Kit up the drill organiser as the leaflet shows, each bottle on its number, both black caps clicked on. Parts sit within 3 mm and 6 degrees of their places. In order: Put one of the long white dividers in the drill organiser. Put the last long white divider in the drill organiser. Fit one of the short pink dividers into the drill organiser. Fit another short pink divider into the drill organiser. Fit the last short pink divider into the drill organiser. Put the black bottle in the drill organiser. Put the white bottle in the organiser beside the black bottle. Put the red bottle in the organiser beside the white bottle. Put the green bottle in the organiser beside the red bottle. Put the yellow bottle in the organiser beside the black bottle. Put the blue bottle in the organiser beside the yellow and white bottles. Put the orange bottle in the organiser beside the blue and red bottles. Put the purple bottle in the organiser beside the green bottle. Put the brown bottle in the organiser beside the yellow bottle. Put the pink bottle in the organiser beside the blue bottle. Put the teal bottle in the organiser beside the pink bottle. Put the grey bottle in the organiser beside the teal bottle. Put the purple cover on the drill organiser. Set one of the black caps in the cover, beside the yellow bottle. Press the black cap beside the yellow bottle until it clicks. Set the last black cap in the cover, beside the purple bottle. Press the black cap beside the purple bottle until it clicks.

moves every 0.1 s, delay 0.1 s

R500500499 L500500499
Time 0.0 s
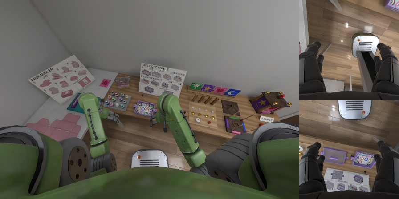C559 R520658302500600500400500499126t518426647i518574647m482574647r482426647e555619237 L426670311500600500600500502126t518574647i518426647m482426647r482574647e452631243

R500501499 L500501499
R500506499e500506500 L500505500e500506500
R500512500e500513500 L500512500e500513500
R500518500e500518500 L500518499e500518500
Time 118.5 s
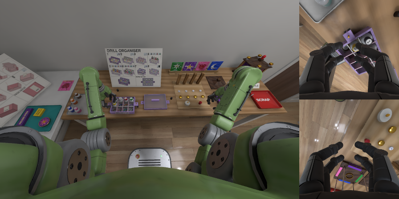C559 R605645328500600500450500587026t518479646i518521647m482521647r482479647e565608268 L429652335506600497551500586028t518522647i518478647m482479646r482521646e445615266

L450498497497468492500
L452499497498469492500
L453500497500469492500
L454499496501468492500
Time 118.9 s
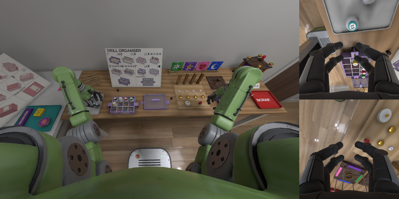C559 R605645328500600500450500587026t518479646i518521647m482521647r482479647e565608267 L409652335521598499506500600028t518522647i518478647m482478646r482521646e436608270

L455499496501468492500
L455500496502469492500
L455500496504469493500
L454499496505468493500
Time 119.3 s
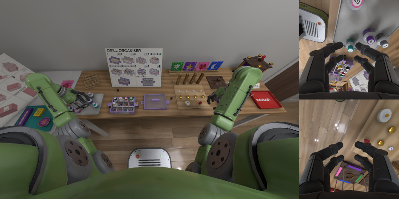C559 R605644328500600500450500587026t518479646i518521647m482521647r482479647e565608267 L389652334531594513460501592028t518522647i518478647m482478646r482521646e425605272

L453499496506468494500
L453500495506470495500
L455501496506473496500
L462503497505478497500
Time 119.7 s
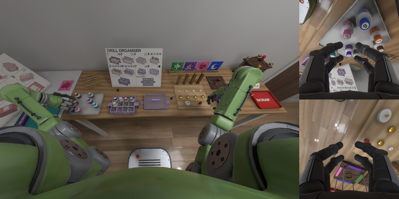C559 R605644328500600500450500587026t518479646i518521647m482521647r482479647e565608268 L369652333529589534423500564028t518522647i518478647m482478646r482521646e415606269

L475507498504485498500
L487508498502492500500
L495504499501497501500
hold
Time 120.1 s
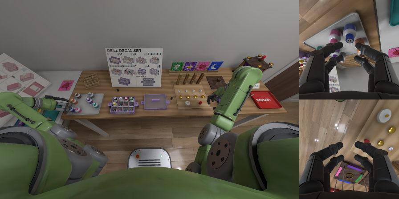C559 R605644328500600500450500587026t518479646i518521647m482521647r482479647e565608268 L359654332525587543412501548028t518522647i518478647m482478646r482521646e410608267

hold
hold
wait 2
L502499500
hold
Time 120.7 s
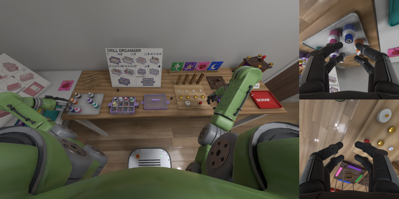C559 R605644328500600500450500587026t518479646i518521647m482521647r482479647e565608268 L359654332524587543412500548028t518522647i518478647m482478646r482521646e410608267

hold
hold
L501505499
L501510499
